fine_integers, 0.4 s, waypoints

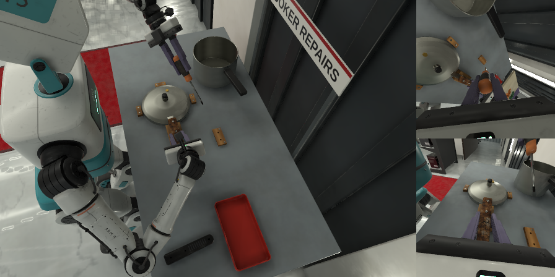R 374 -56 70, -2 82 -58, 100 2 0, 32. L 452 112 236, 30 -65 -69, 71 -33 62, 29. Base. Camera 301 -604 971, 17 48 -86, 95 -30 2
37389,-5593,6954,-16238,-16592,-8422,3240,45173,11219,23577,20708,10828,-491,2884,0,0,0

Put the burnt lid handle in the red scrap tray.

37206,-5522,7038,-16226,-16594,-8430,0,45160,11215,23606,20700,10821,-489,1888,0,0,0
